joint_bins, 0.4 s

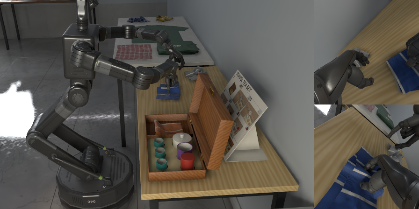R joints 75 15 -85 74 90 -51 -29, 507 70 16, 0 1 -100, 14 99 1, 28, tips 14 20 124, 24 62 125, 7 63 125, -10 40 66, -22 39 59. L joints 80 48 -77 96 59 -70 45, 565 228 103, -9 1 -100, -99 9 9, 46, tips 15 -16 125, 24 -78 125, 6 -78 125, -10 -40 66, -21 -39 60. Torso joints 251. Base. Camera 316 -1826 870, 5 89 -45, 100 -7 -1

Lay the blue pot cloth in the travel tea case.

128 128 128 127 128 128 127 37 128 131 128 128 123 128 128 124 128 128 128 128 128 128 128 128 128 128 128 128 128 128 123 128 128 128 128 128 128 128 128 128 128 128 128 128 128 128 128 128 128 128
